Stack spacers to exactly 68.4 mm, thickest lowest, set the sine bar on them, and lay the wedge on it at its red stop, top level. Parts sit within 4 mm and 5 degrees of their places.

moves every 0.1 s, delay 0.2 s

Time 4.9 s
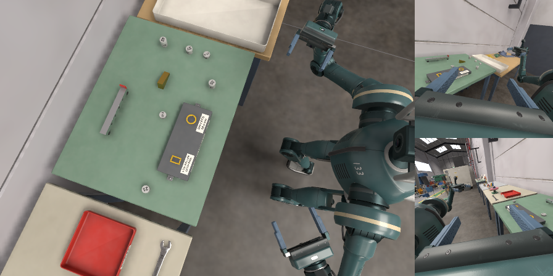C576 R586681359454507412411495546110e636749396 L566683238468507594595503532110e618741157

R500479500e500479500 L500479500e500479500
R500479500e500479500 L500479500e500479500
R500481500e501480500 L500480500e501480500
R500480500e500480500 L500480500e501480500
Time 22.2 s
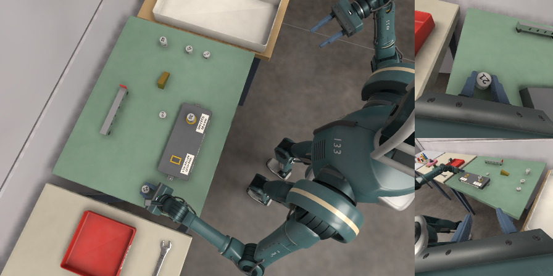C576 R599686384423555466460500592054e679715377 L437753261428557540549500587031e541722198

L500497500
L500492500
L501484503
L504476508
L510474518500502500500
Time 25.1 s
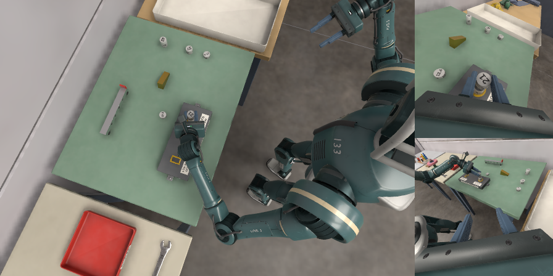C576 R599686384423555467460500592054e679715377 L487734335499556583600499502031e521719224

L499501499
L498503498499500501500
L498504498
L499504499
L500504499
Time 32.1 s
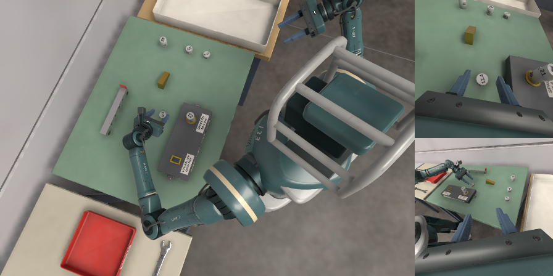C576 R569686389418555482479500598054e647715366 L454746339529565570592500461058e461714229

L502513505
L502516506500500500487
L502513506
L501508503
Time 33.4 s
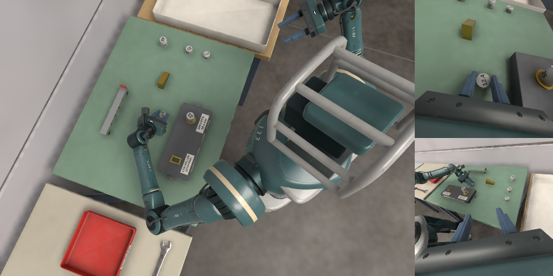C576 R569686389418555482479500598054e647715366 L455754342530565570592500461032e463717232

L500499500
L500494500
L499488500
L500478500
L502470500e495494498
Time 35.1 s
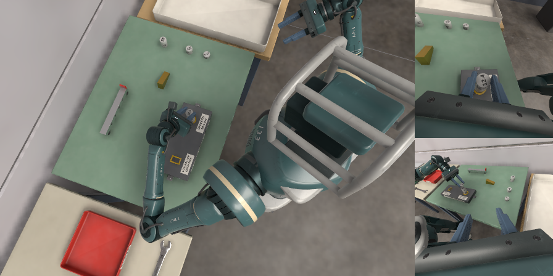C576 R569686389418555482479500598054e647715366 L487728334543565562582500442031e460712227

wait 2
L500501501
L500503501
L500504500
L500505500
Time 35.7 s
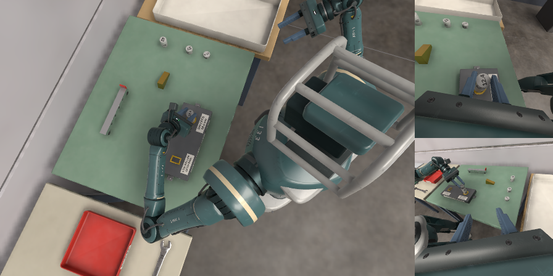C576 R569686389418555482479500598054e647715366 L487730334543565562582500442031e460712227

L500505500
L500505500
L500504500
L500503500
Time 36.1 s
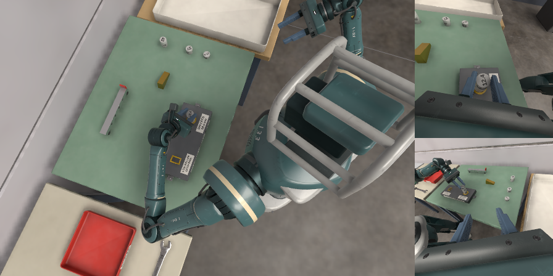C576 R569686389418555482479500598054e647715366 L487732334544565562582500442031e461713226

L500503500500500501523
hold
L500503500499500500500
hold
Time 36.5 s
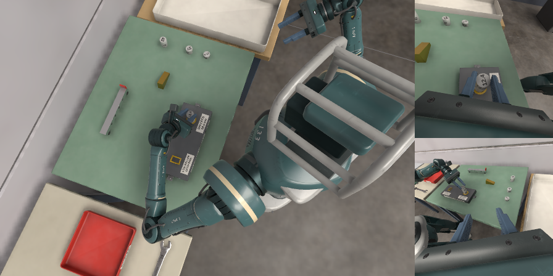C576 R569686389418555482479500598054e647715366 L487733334543565562582501443031e461713226

hold
hold
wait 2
L499492498
L496484497
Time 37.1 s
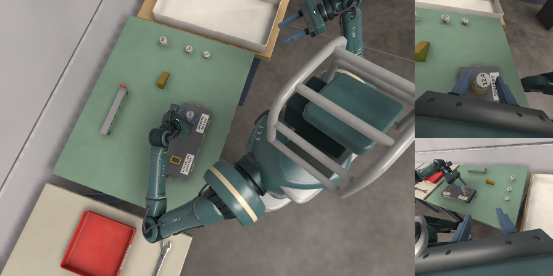C576 R569686389418555482479500598054e647715366 L487733334543566562582500442054e461713226

L487479497
L475480498500500500503
L461488501498498501500
L450498503496497502500
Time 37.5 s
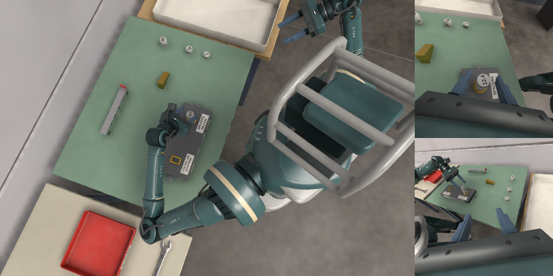C576 R569686389418555482479500598054e647715366 L485728333543566562582500443054e459710226

L445505505495496503500
L444510506494494504500
L445512507494494504500
L445512507494494504500
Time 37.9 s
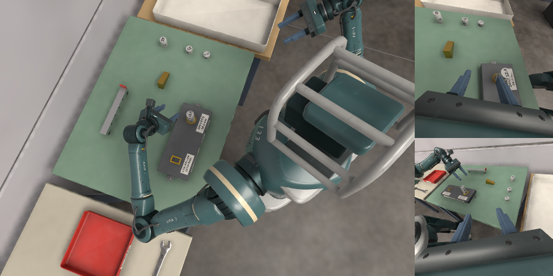C576 R569686389418555482479500598054e647715366 L465725334539570560584500446057e455706229

L445511506493494504500
L445512506493494504500
L445512506493494504500
L445512506493493503500
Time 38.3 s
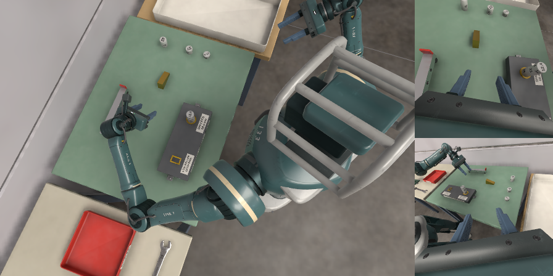C576 R569686389418555482479500598054e647715366 L441730338530577556588500453057e451704238

L446512506493493503500
L448513506494494503500
L455513506495496503500
L465514506
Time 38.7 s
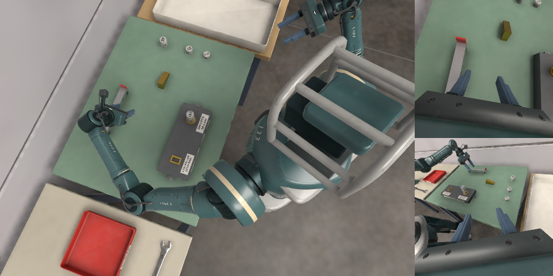C576 R569686389418555482479500598054e647715366 L417735341521584551592500462057e448701252

L479514505499499502500
L491513504499499501500
L497509503
hold
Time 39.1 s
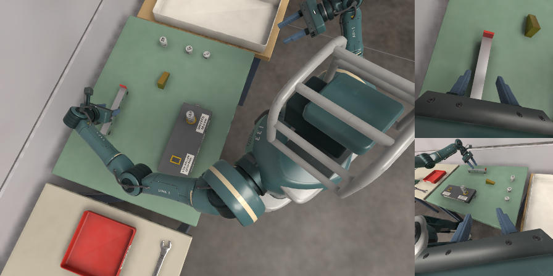C576 R569686389418555482479500598054e647715366 L402741343518586547594500465057e447695265

hold
hold
L500506500
L500512501501499500500
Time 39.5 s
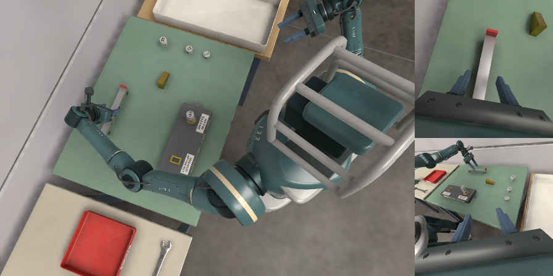C576 R569686389418555482479500598054e647715366 L401743344517587547594500466057e447695268

L500518503
L501520505501500501484
L501516505
L501511503500500500464
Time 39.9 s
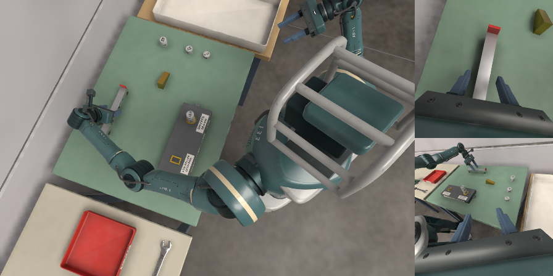C576 R569686389418555482479500598054e647715366 L401747345517586548594501467057e448697269

hold
hold
hold
hold
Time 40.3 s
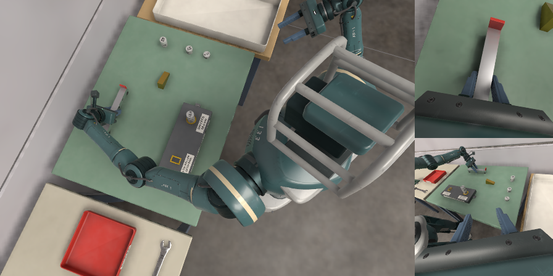C576 R569686389418555482479500598054e647715366 L401752346516586548594501466028e449698271

L500494500
L501488500
L505476498
L513467495501502500500e497503478
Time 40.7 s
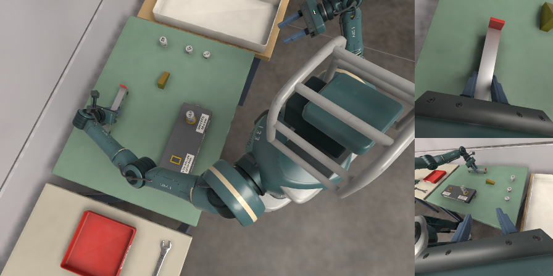C576 R569686389418555482479500598054e647715366 L401752346516586548594501466028e449698271

L523468489500510500500
L530475486499518501500
L529483487499524501500
L526489488498526501500
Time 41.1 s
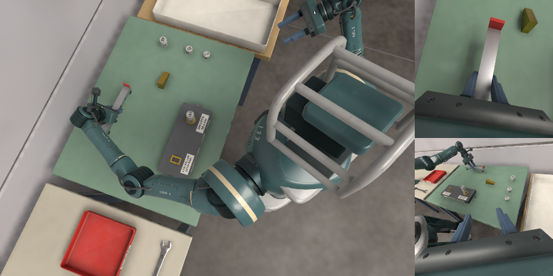C576 R569686389418555482479500598054e647714366 L408742343520587545590501457028e448699263

L523491490499527501500
L522492490499528502500
L521492490499528502500
L521493489499527502500
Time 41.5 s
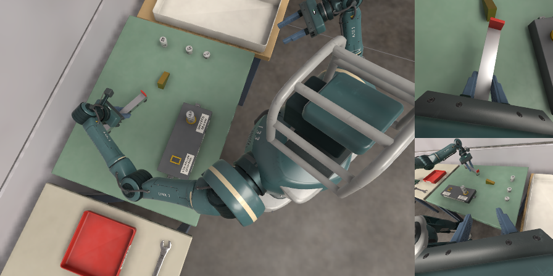C576 R569686389418555482479500598054e647714366 L419739337533589531567501426028e447698260

L521493489499527502500
L520492489499527502500
L520492489500527502500
L520493489500527502500e498495496
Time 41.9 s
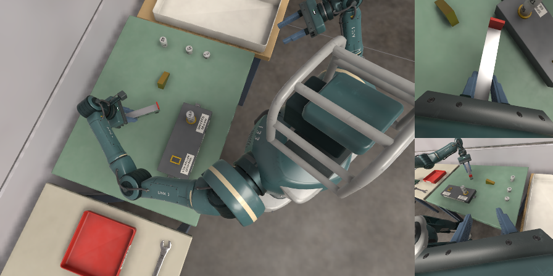C576 R569686389418555482479500598054e647715366 L428737332539591513531501405028e446696261

L519494489500527503500e495489494
L518493489501527503500e493484493
L518492490501526502500e493483494
L518493490501526502500e494484495
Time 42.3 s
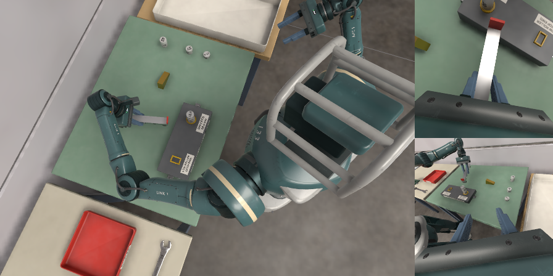C576 R569686389418555482479500598054e647715366 L437736327537593497489501401028e445694260

L519493490501527502500e495486496
L518493490501527502500e496487496
L518493490502526502500e497491496
L518493491502526502500e498493496
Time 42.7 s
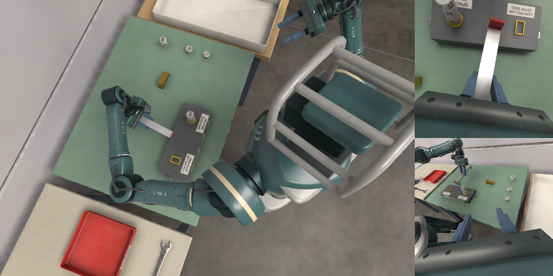C576 R569686389418555482479500598054e647715366 L445735323529594484450501413028e443687258

L518493491502527502500e497489497
L518493491502527501500e497488497
L518493491502527501500e498492497
L518493492502527501500e499496498
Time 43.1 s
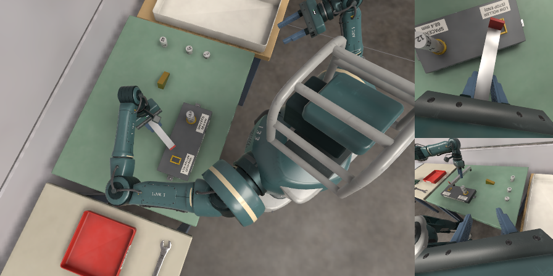C576 R569686389418555482479500598054e647715366 L453733318518596477419501441028e441683256

L518493493503526501500e499496499
L519493493503526500500e497488496
L519493492503526500500e498490498
L519493492503526500500e499494498
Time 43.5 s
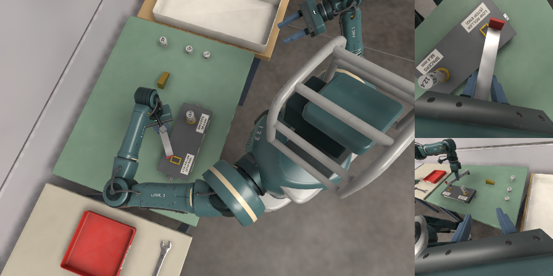C576 R569686389418555482479500598054e647715366 L460732315506597476402501478028e441681254

L520495492502526499500e499497498
L521495492502524499500e500499500
L524497491502518499500e500501499
L524499490501512500500e500501501
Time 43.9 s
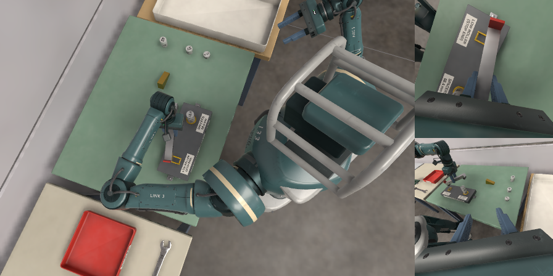C576 R569686389418555482479500598054e647715366 L469731311498598480402502519028e440678253

L517504493500506500500e500503501
L508506498e501505502
L502503500e500502500
L501499500e500500501
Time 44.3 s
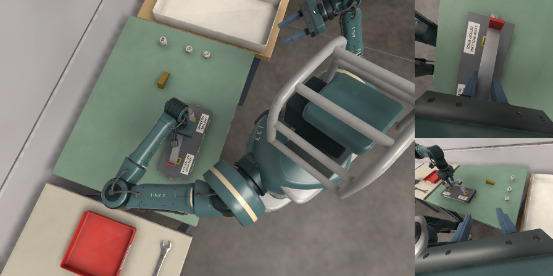C576 R569686389418555482479500598054e647715366 L477733307495598482406501534028e440679253

L500497500500500500500e500498501
Le500498501
hold
hold
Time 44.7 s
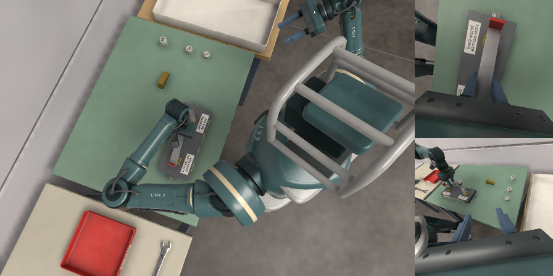C576 R569686389418555482479500598054e647715366 L477734307495598482406502534028e441680253

L501499501501500501500
L501501502502501502500
L501502502
L501502501
L500502500
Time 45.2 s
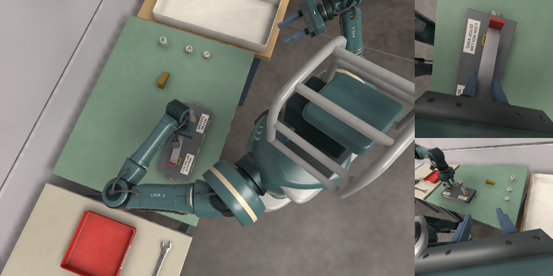C576 R569686389418555482479500598054e647715366 L477735308494598483406500534028e441680253

L501502500
L501502500
L501502500
L500501500
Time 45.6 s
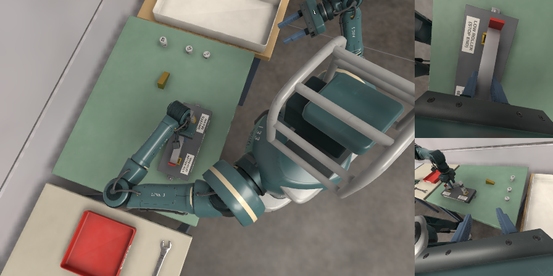C576 R569686389418555482479500598054e647715366 L477737308493598484406499535028e441681253

L500504500501500500522
hold
L500499500500500500500
hold
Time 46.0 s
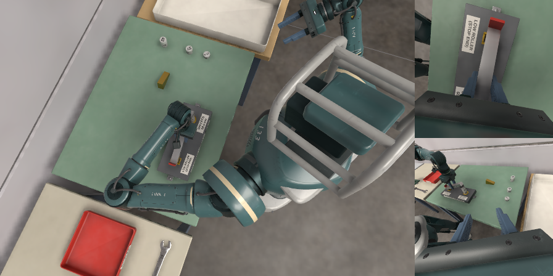C576 R569686389418555482479500598054e647715366 L477738308493598484406499535030e441682253

hold
hold
hold
hold
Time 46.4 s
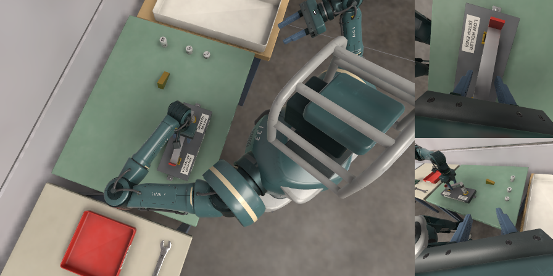C576 R569686389418555482479500598054e647715366 L477738308493598484406499535050e441682254

L500493500
L500485500
L500474501
L499467505500499500504e496475507
L494464514498494500500e497473516
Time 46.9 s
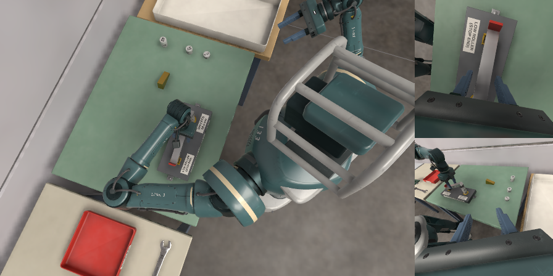C576 R569686389418555482479500598054e647715366 L477734308493598484406499535050e441681254

L490466523497487500500e499473522
L489478525496479500500e501477524
L490491523494473501500e502481523
L492499520494470500500e503490520
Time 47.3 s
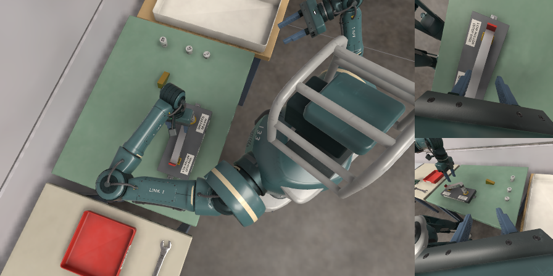C576 R569686389418555482479500598054e647714366 L474719315495598480402500521054e440670260

L493501519494469500500e503498516
L493503518494469499500e503502514
L494504518495470498500
L494505518495470498500
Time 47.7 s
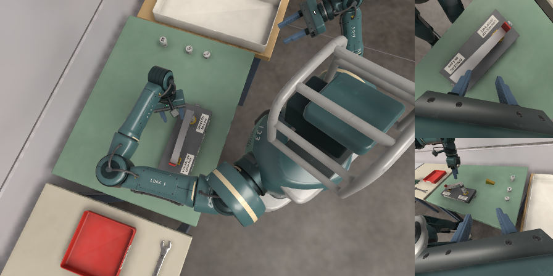C576 R569686389418555482479500598054e647715366 L471718324507596471403500476054e441665268

L494505519495470497500
L494504520496470496500
L494504520496470496500
L494504520496470496500
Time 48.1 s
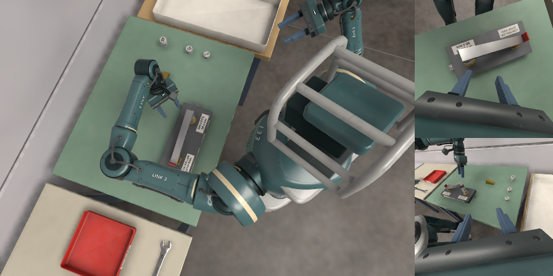C576 R569686389418555482479500598054e647714366 L469720332524593471423500436054e442667274

L494504521497470495500
L494505522498470495500
L494505522499470495500
L493504522499470495500
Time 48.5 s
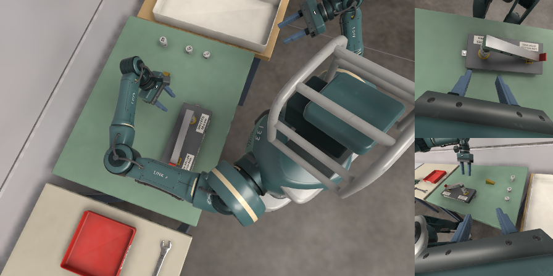C576 R569686389418555482479500598054e647714366 L466722341542589481460500408054e444670276

L492504522499470494500
L492503523501470494500
L491504523501470494500
L491504523502470494500
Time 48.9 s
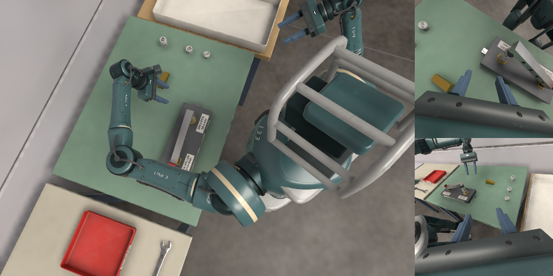C576 R569686389418555482479500598054e647714366 L463724351553585502504500400054e444674276

L491505524502469495500
L490506523503469495500
L490507523504470496500
L489508522504470496500
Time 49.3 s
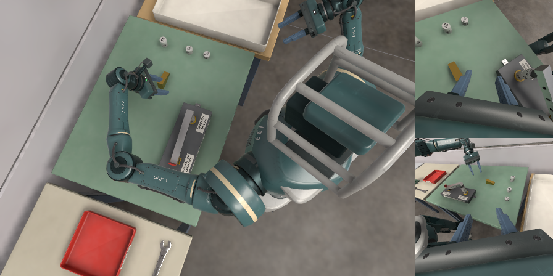C576 R569686389418555482479500598054e647714366 L459726362553580529548500412054e443677272

L490509522504470496500
L489512521505471497500
L489516520505473497500
L492523517504480498500
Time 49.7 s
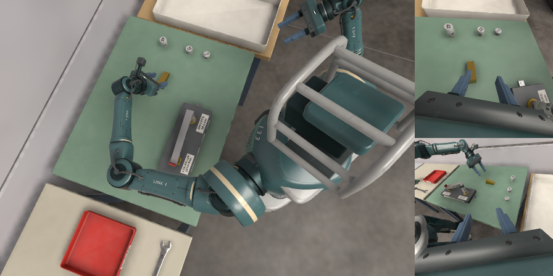C576 R569686389418555482479500598054e647714366 L455729371539574555581500442054e443680267

L495526513502488499500
L498524507501494500500e503507507
L500516503
L500508501
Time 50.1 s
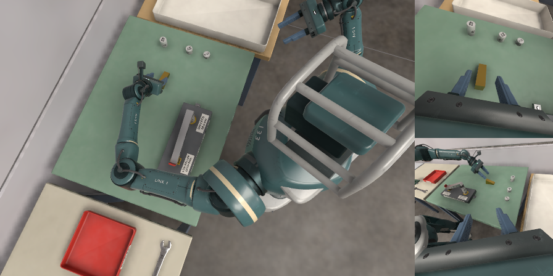C576 R569686389418555482479500598054e647714366 L452739378525570566594500465054e444684268

L500503500
hold
hold
L501506502499500500500
L502513505
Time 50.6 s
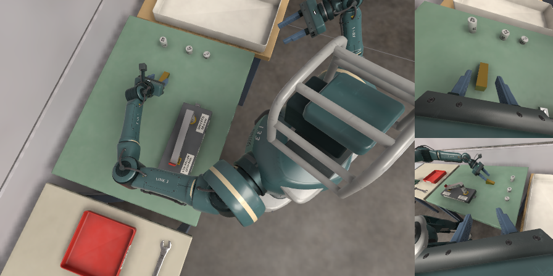C576 R569686389418555482479500598054e647715366 L452742378524570567594500466054e444686269

L503520508
L503522509500500500485
L503518507
L501511504
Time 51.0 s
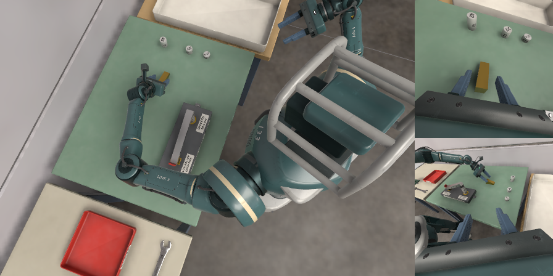C576 R569686389418555482479500598054e647715366 L453747380524571566594500465054e446688272

L500505502
hold
hold
L500500500500500500476
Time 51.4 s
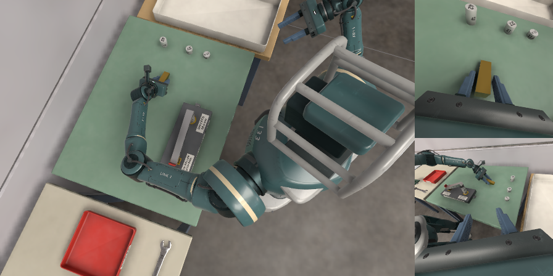C576 R569686389418555482479500598054e647715366 L453753383525571566594500465039e448692275

hold
hold
hold
L500499500
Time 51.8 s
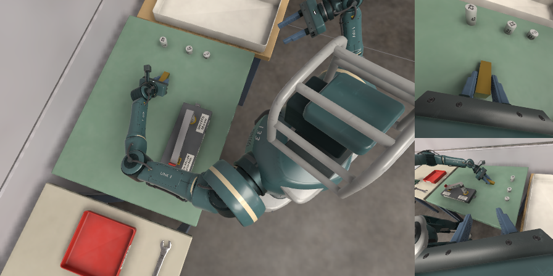C576 R569686389418555482479500598054e647715366 L453753383525571566594500465026e448692275

L500494500
L500487500
L500475500
L501467497
